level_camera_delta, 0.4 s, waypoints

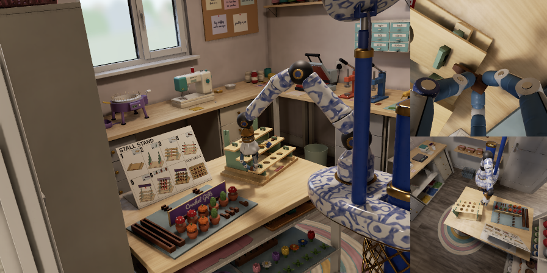R 150 760 1655, 9 99 14, -65 17 -74, 13, tips 0 -13 145, 13 7 146, -14 8 146. Base. Camera 1661, -3 33 94, 99 10 0

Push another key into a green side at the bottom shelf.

R509509511507504503487t500501499i491499497m511498495 B500500500
